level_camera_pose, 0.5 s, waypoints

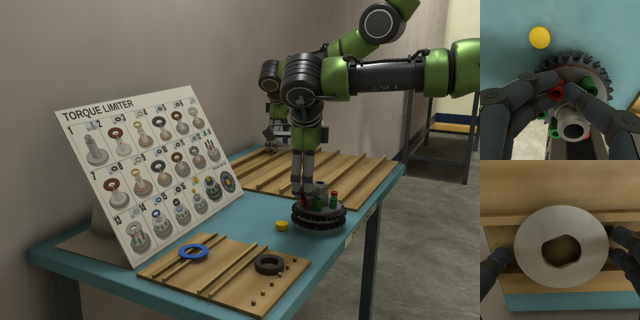R 125 360 1433, 0 100 0, -45 0 -89, 95, tips 0 -57 145, 12 56 147, -12 56 147. L 128 313 863, 0 100 -1, 29 1 96, 3, tips 0 10 146, 12 -10 146, -12 -9 146. Base. Camera 392, 0 28 96, 100 0 0
R531590608500600500455500411095t500500500i500500500m500500500 L532578466500600499529501596003t500500500i500500500m500500500 B500500500

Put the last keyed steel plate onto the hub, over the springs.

R531590608499600500456500410078t500510501i500492501m500497500 L532579466500600500529500596010t500504500i500496500m500496501
